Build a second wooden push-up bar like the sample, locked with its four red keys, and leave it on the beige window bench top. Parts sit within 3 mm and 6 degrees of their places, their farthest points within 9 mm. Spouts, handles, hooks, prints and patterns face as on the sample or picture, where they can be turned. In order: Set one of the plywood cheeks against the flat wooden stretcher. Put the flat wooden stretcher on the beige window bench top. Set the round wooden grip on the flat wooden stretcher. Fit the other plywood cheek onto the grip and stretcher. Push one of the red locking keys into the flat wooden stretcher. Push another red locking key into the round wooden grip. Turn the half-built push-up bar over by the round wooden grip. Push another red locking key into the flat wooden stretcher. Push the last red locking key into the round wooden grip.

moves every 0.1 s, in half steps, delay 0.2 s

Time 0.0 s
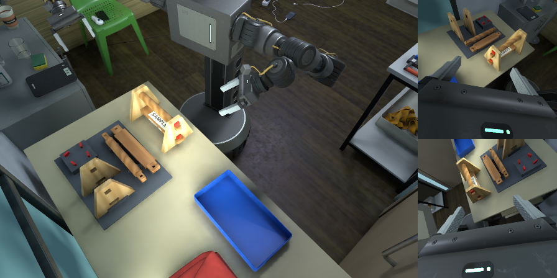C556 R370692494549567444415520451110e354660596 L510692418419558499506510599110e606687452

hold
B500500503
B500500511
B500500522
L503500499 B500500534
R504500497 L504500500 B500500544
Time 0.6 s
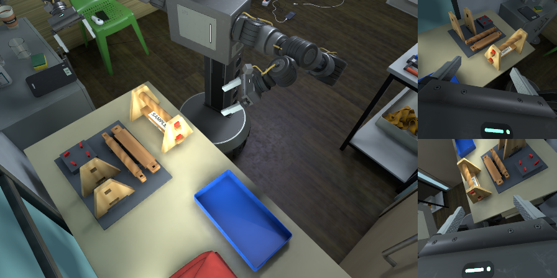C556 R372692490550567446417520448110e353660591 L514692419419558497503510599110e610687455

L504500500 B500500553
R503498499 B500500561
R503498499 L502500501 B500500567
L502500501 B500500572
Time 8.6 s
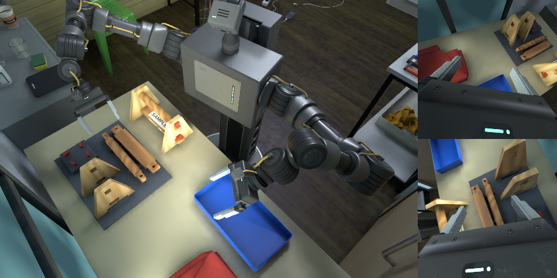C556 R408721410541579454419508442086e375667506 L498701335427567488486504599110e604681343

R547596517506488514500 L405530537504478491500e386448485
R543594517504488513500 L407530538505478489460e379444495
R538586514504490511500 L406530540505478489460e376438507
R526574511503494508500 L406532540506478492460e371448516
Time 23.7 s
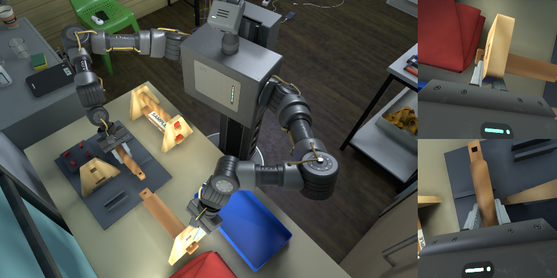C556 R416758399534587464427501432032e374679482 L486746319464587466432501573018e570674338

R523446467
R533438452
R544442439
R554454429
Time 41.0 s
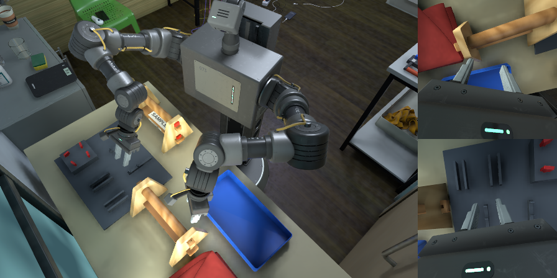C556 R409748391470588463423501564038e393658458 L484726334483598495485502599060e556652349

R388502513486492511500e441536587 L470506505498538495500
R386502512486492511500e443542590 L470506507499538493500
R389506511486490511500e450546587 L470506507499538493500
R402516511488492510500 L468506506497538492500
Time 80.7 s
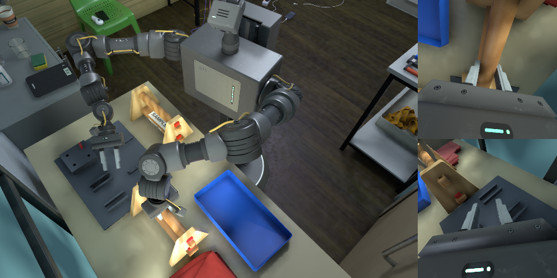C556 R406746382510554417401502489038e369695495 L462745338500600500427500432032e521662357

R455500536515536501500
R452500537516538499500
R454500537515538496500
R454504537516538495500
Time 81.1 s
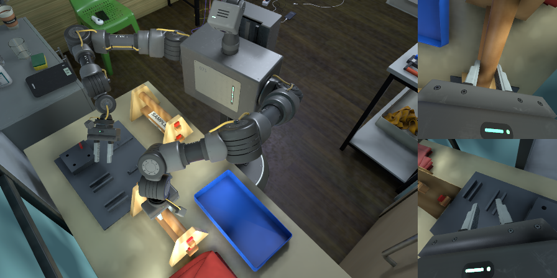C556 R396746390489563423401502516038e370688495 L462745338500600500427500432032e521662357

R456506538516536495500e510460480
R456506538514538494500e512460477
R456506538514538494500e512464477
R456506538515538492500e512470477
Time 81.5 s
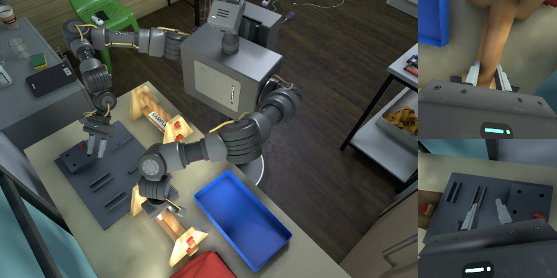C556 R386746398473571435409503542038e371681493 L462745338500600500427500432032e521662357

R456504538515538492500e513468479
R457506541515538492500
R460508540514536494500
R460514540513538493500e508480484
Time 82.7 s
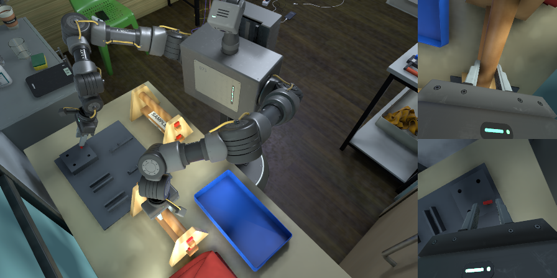C556 R366753418456586476452500588038e375671486 L462745338500600500427500432032e521662357

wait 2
R501510498
R501520498501498498500
R501528498501496498500
R499526497498496499500
R499524497
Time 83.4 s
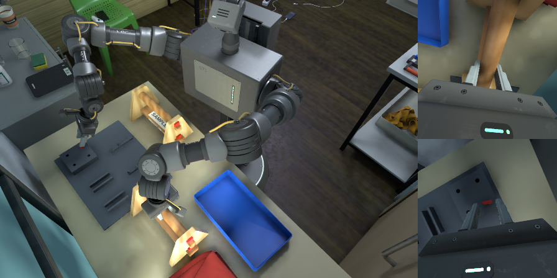C556 R366756417457587476451500587038e375674485 L462745338500600500427500432032e521662357

R501518498500498500500
R500510500500498500500
hold
hold
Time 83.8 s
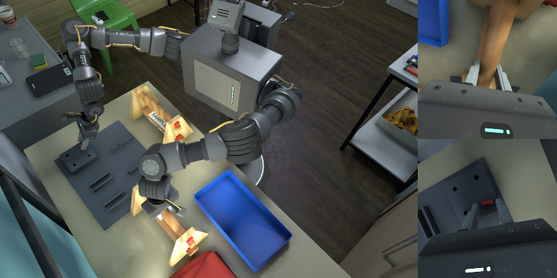C556 R366761417457587475450500586038e374676485 L462745338500600500427500432032e521662357

R502500501500500500462
hold
hold
hold
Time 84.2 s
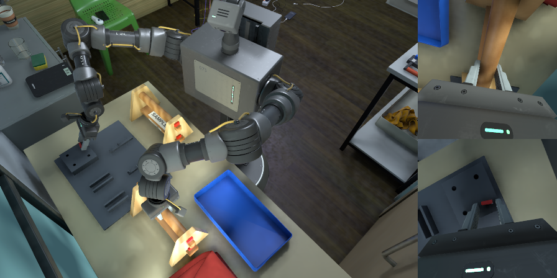C556 R366761417457587475449500586035e374677486 L462745338500600500427500432032e521662357

hold
hold
R500498500500498500500
R500494500500492500500
R500486500500486500500
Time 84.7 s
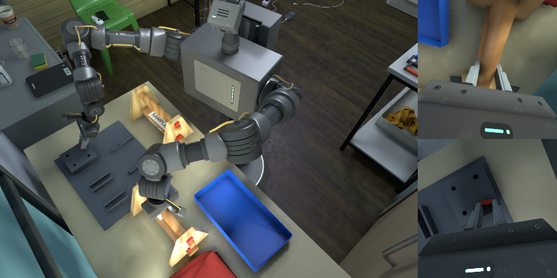C556 R366761417457587475449500586023e374677486 L462745338500600500427500432032e521662357

R500474500500486500500
R500462500500490500500
R500454500
R503454499500498500500
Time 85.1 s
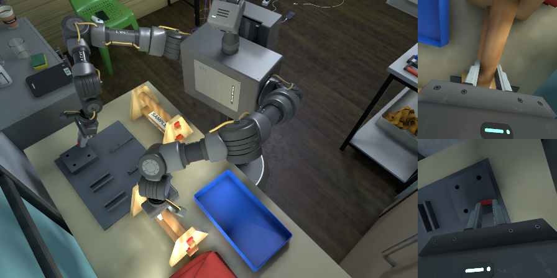C556 R366756417460587471442500581023e373675490 L462745338500600500427500432032e521662357

R507468495500494500500
R514484489500486500500e505486503
R526488480500478500500
R536484473500472500500
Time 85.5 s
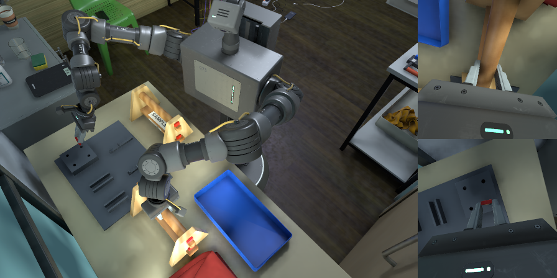C556 R367749416461587469438500578023e374671492 L462745338500600500427500432032e521662357

R543482468500466500500
R546482467500462500500
R547482465498460499500
R547480465498462499500
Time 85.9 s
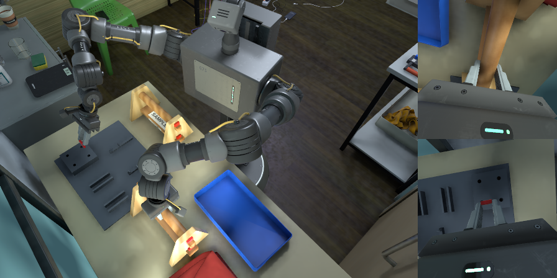C556 R376746410469587461421500562023e375670491 L462745338500600500427500432032e521662357

R546480467500462500500
R548480466500462500500
R548480466500462500500e505490489
R548480466499462497500e506488487
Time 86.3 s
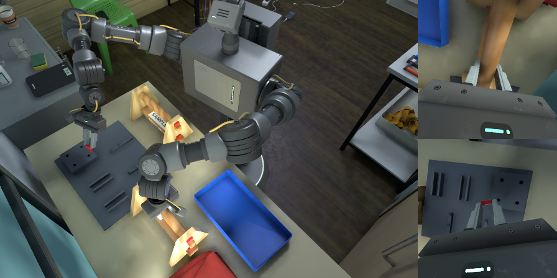C556 R384742404480587454409500541023e375669490 L462745338500600500427500432032e521662357

R547480468500462500500
R549480469500462500500
R549482469500462500500
R547480468498460499500
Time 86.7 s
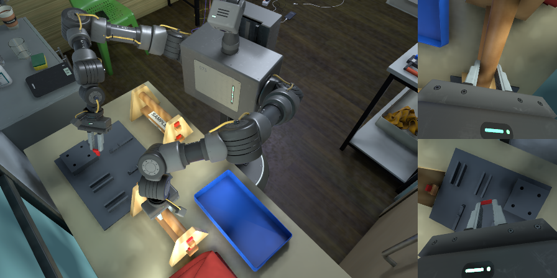C556 R394738397493587451401500515023e376667488 L462745338500600500427500432032e521662357

R549480469498460499500
R548480471500462500500
R549480469500462500500
R549480469500462500500
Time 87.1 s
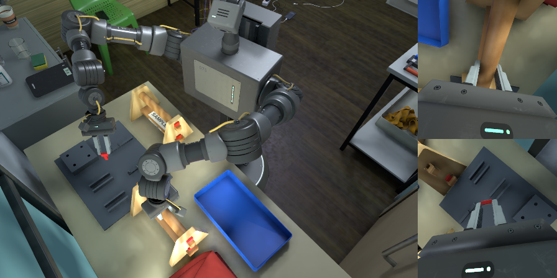C556 R405734390508587451401500483023e378666482 L462745338500600500427500432032e521662357

R547482470500462500500
R548480471500462500500e520484465
R548480471500462500500
R548480471500462500500
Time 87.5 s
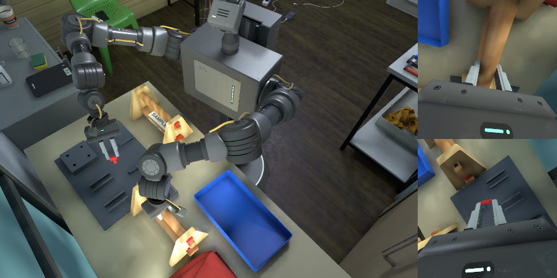C556 R415730383521587455410500457023e382664474 L462745338500600500427500432032e521662357

R551486465498466499500
R555490458498470499500
R555500454500480500500
R550506454500488500500
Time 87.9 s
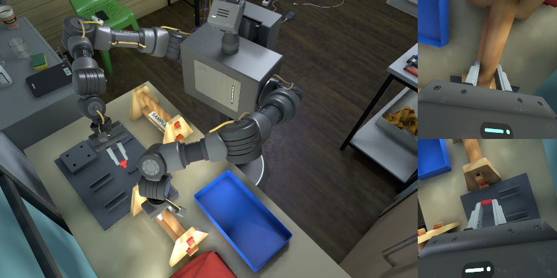C556 R426727376532586461423500436023e387662464 L462745338500600500427500432032e521662357

R539510463
R523506476
R510504489
hold
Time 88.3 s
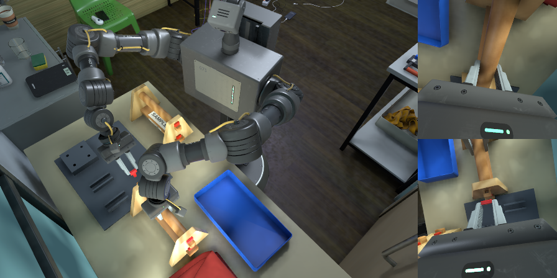C556 R434728368534587463427500432023e393662455 L462745338500600500427500432032e521662357

R500500500
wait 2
R506502492
R513506484
R516508481
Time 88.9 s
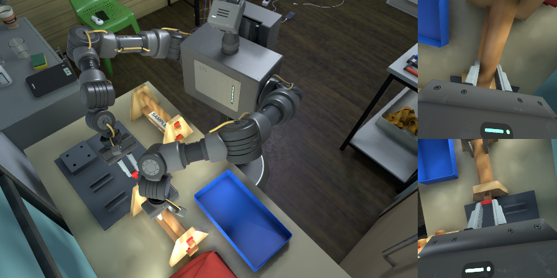C556 R435728368534586463427500432023e393663454 L462745338500600500427500432032e521662357

R515506483499500497500
R513504487
R509504491
R504506496
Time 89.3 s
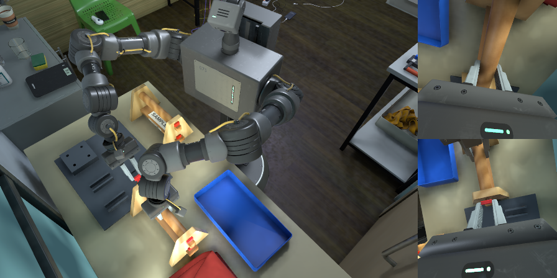C556 R437730364535586463427500432023e395664451 L462745338500600500427500432032e521662357

R501510498
R499514502502500501500
R501516503
R501520503503500504500
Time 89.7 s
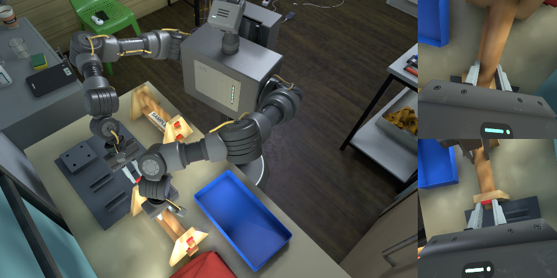C556 R439731363535586463427501432023e395665450 L462745338500600500427500432032e521662357

R501520503
R499510502502500501500
R498498499501500498510
R498496499501500498506
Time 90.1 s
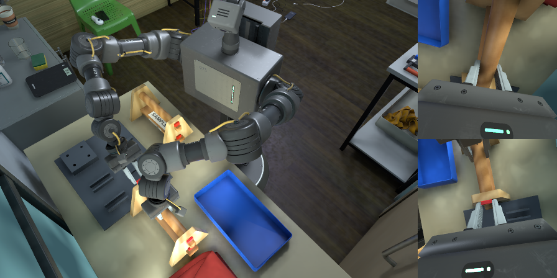C556 R439733363534586463427500432023e395666449 L462745338500600500427500432032e521662357

R500496500500500500500
hold
hold
hold
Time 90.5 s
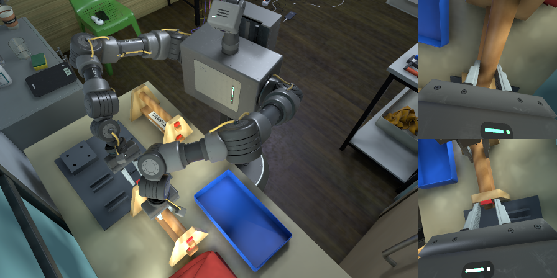C556 R439733363535586463427500432029e395666450 L462745338501600500427500432032e521662357

R500498500498500499500
R501494498492500494500
R502490496485500486500
R504486497479500480500
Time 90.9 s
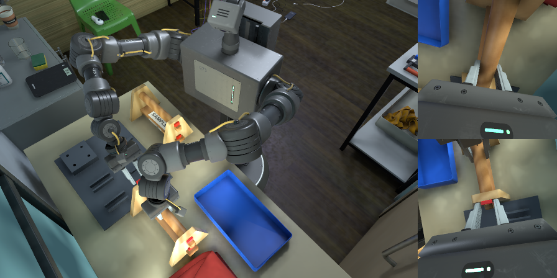C556 R439732363536585461427500432029e394667451 L462745338500600500427500432032e521662357

R504482497474500476500e452542545
R504480497473500473500e452550547
R502480496471500472500e454556546
R501484494471500474500
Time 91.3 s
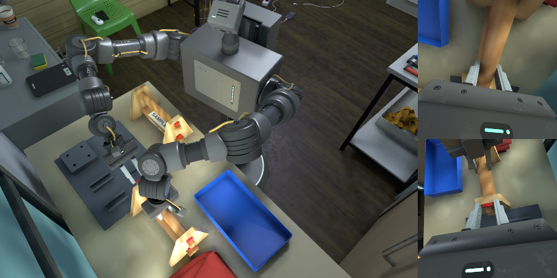C556 R439729362548570448427500432029e385675459 L462745338500600500427500432032e521662357

R497492492472500475500
R492496485474500476500
R488498485479500480500
R489498486483500485500
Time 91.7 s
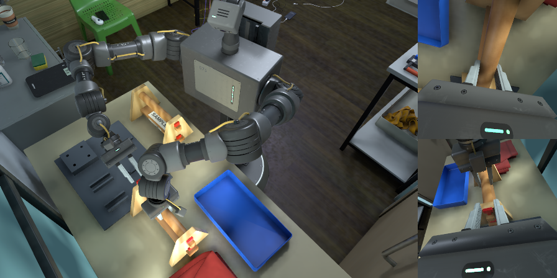C556 R439727360559549436427500432029e378688466 L462745338500600500427500432032e521662357

R491502491488500489500
R496510496
R499516497
R503524499502500501500
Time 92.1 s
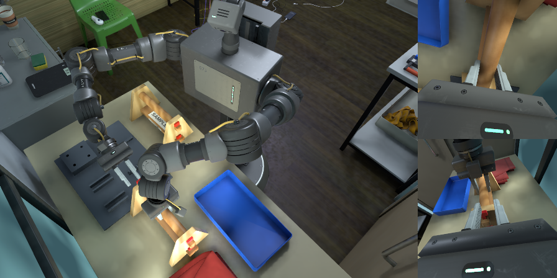C556 R437727358563538432427500432029e376695467 L462745338500600500427500432032e521662357

R502528501504500502500
R499538502 L498500499
R499542502503500504500
R497542501504500504500 L499502497
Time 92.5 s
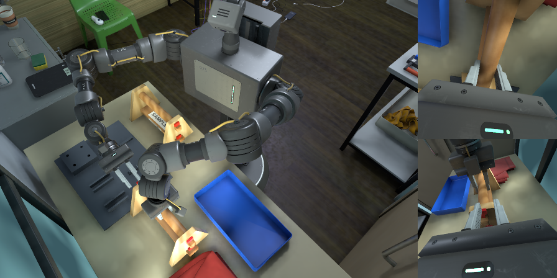C556 R437731358563538432427500432029e376698467 L462745338500600500427500432032e520662357

R497540501506500505500 L499502497
R497544501510500507500 L497502496
R497550501 L498504495
hold
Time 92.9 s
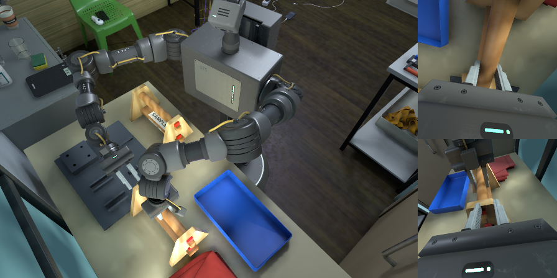C556 R437733358563538432427499432029e377699467 L462745338501600500427500432032e520662357

hold
R497522501505500503500 L497500496
R496500504502500501500 L498500499500500500538
R491490509504500504500
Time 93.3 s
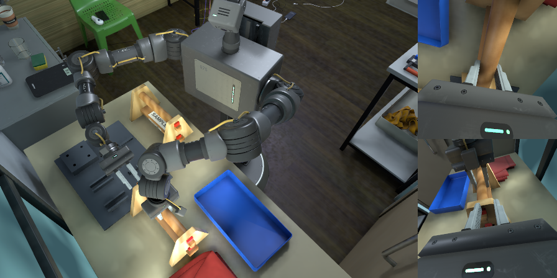C556 R437733359563537432427501432029e376699467 L462745338500600500427500432032e520662357

R483486516508500511500 L500500500
R478482527512500515500
R476482535518500518500
R474482538520500519500
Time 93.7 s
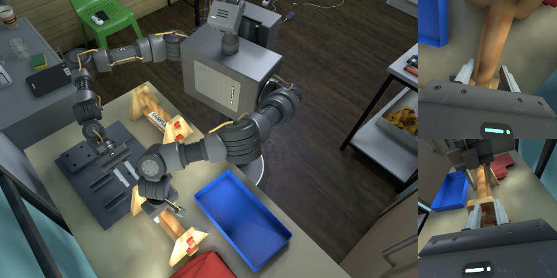C556 R433731362561544434427500432029e375694470 L462745338500600500427500432070e521662357

R473482540521500520500e505430516 L500498500
R475480541521500520500e509430513 L500486500
R477478542523500521500e512432511 L500470500
R476480544523500521500e515434510 L502450501
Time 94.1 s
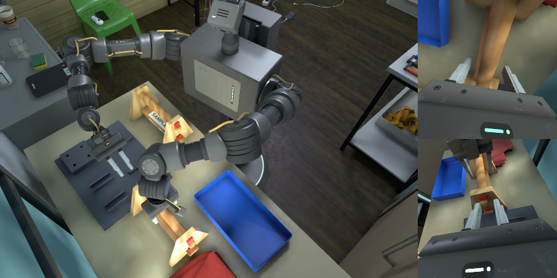C556 R428727370554560442427500432029e376681473 L462744338501600500427500432070e521661357

R476480544523500521500 L503432499
R477480542521500520500 L505420494
R481482538518500518500 L510416489
R486486529513500513500 L512422486e501452538
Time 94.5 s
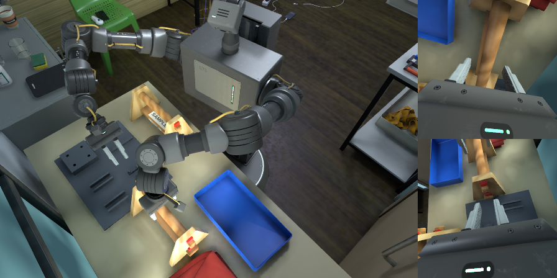C556 R423723379544576452426500432029e379668475 L463731337500600500427500432070e521654362

R491492518510500507500 L513438487e500456536
R494494508 L510458489e500472527
R497498501502500501500 L505474494
L502488496
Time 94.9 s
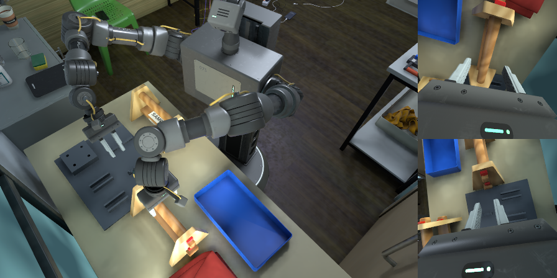C556 R421720383539582458426500432029e382663476 L465717335500600500427500432070e521646368

hold
R502500501
hold
hold
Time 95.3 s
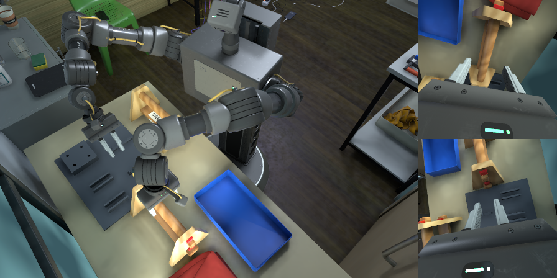C556 R421720383539582458426500432029e382663476 L465716334500600500427500432070e520645369

hold
hold
hold
R501500498
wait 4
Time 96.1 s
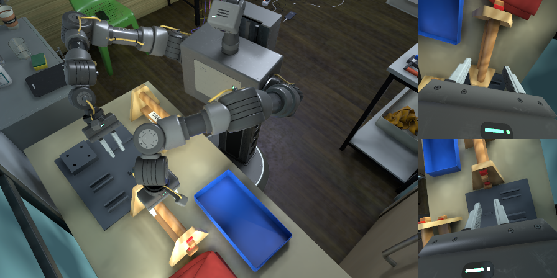C556 R421720383539582458426500432029e382663476 L465716334500600500427500432070e520645369

hold
hold
hold
hold
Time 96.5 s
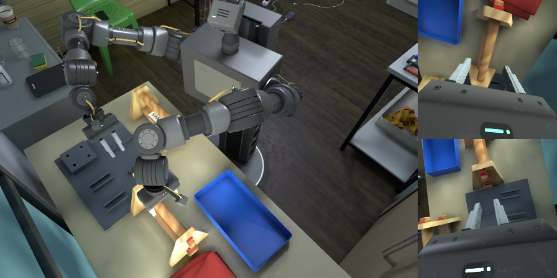C556 R421720383539582458426500432029e382663476 L465716334500600500427500432070e520645369

hold
hold
hold
hold
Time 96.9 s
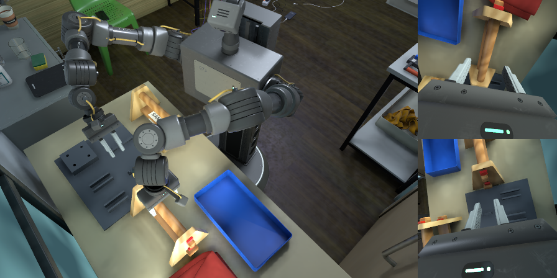C556 R421720383539582458426500432029e382663476 L465716334500600500427500432070e520645369

done
